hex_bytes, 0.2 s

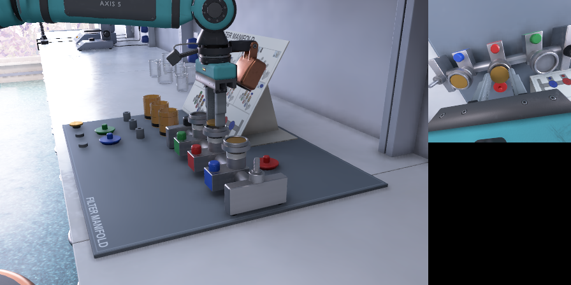R -1 256 848, 0 100 0, -39 0 92, 39. Base. Camera 391, -1 35 94, 100 2 0

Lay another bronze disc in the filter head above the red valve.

800804828800800800AEB800800800
